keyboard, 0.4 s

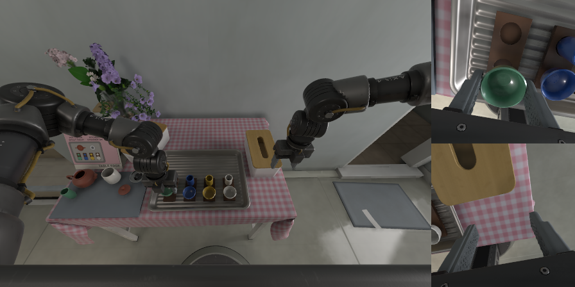R 257 509 323, 0 100 0, 100 0 4, 68. L -194 602 263, 0 100 0, 100 0 0, 53. Base. Head 0 50. Camera 670, 0 77 64, 100 0 0

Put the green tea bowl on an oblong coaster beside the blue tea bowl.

L> f6 x10
